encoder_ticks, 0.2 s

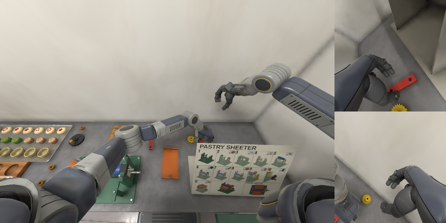R joints 68 93 -79 104 78 -67 28, 512 -269 1141, 0 0 -100, 98 18 0, 41, tips 15 19 125, 24 74 126, 6 75 126, -10 40 66, -21 39 59. L joints -18 58 -70 45 79 -50 -42, 446 -229 879, -1 0 -100, 2 100 0, 41, tips 15 -19 124, 24 -74 126, 6 -75 125, -10 -40 66, -22 -39 60. Torso joints 669. Base. Head 0 48. Camera 113 -2 1529, 67 0 -75, 0 -100 0
2820,3101,1149,3228,2939,1286,2371,41,15,19,125,24,74,126,6,75,126,-10,40,66,-21,39,59,1847,2712,1250,2556,2945,1478,1565,41,15,-19,124,24,-74,126,6,-75,125,-10,-40,66,-22,-39,60,669,0,0,2048,2049,2595

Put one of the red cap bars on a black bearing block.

2820,3100,1149,3228,2940,1286,2371,41,15,19,124,24,74,126,6,75,126,-10,40,65,-21,39,59,1837,2702,1254,2536,2945,1493,1548,39,15,-22,124,24,-72,125,6,-74,124,-10,-40,66,-21,-40,59,669,0,0,2048,2049,2595
